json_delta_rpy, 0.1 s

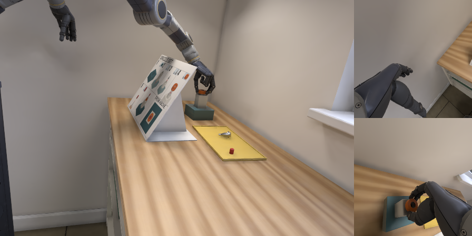R 675 -339 969, 0 0 -100, 23 -97 0, 30, tips 11 23 124, 24 68 125, 6 69 125, -10 43 56, -22 42 51. L 387 200 1131, 0 -1 -100, -91 -42 0, 96, tips 15 12 123, 21 -106 124, 4 -106 125, -13 -107 122, -28 -104 102. Base. Camera -421 -699 1184, 88 38 -30, 43 -90 12

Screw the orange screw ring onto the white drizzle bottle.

{"right": {"position": {"x": -0.1, "y": 1.1, "z": -0.8}, "rotation": {"roll": 0.0, "pitch": 0.1, "yaw": 5.3}, "grip": 0.36, "thumb": {"thumb_x": 0.2, "thumb_y": -1.1, "thumb_z": 0.1}, "index": {"index_x": 0.1, "index_y": 2.3, "index_z": 0.0}, "middle": {"middle_x": -0.1, "middle_y": 1.6, "middle_z": 0.0}}}
